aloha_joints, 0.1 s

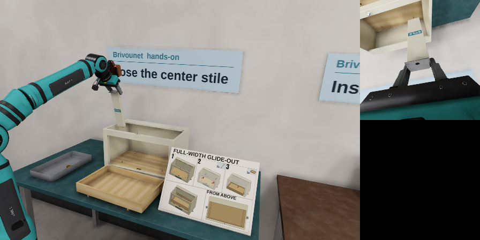R joints 20 -13 81 7 68 -9, 598 -164 497, 69 -12 -71, 18 98 1, 50. Base. Camera -608 -729 687, 96 15 -26, 16 -99 4
[0.344, -0.222, 1.408, 0.128, 1.184, -0.160, 0.45, 0.000, 0.000, 0.000]

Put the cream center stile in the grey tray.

[0.182, -0.262, 1.434, 0.012, 1.129, 0.006, 0.36, 0.000, 0.000, 0.000]
